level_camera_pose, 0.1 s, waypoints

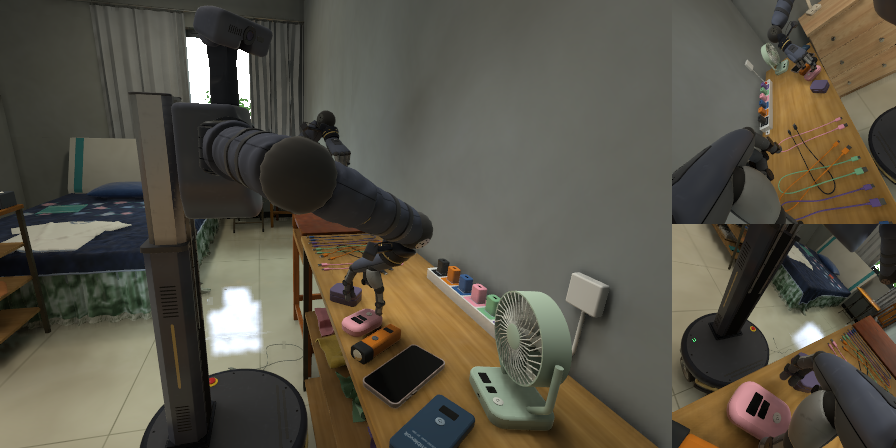R 75 380 684, 0 100 0, -67 0 74, 72, tips 15 3 125, 24 90 125, 6 90 125, -10 40 66, -21 39 59. L -1 169 1247, 0 100 0, -48 0 87, 70, tips 15 12 123, 15 -101 125, 7 -43 74, -10 -40 66, -21 -39 60. Base. Camera 442, 1 28 96, 100 -3 0
R519595421500600500433500574072t500500500i500500500m500500500r500500500l500500500 L500542562500600500452500587070t500500500i500500500m500500500r500500500l500500500 B500500500

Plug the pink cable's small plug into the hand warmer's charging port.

R519593421500600500433500574072t500499500r500500499l500500499 L500543560501600500451500587058t500487501i500507500r500500499
